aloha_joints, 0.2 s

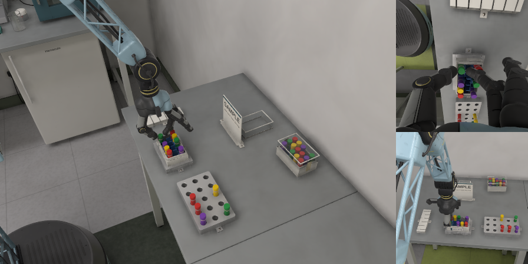R joints 21 37 7 115 -9 26 0, 642 -153 87, 4 -1 -100, 99 -12 4, 18, tips 0 -23 176, 30 98 175, 0 19 178, -30 101 174. Torso joints 583. Base. Camera 349 -1009 910, 34 65 -68, 86 -50 -5
[0.361, 0.640, 0.125, 2.007, -0.156, 0.458, -0.005, 0.12, 0.000, -0.023, 0.176, 0.030, 0.098, 0.175, 0.000, 0.019, 0.178, -0.030, 0.101, 0.174, 0.583, 0.000, 0.000, 0.000]

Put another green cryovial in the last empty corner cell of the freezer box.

[0.361, 0.640, 0.125, 2.007, -0.156, 0.458, -0.005, 0.16, 0.000, -0.025, 0.176, 0.030, 0.107, 0.170, 0.000, 0.023, 0.178, -0.030, 0.108, 0.170, 0.583, 0.000, 0.000, 0.000]
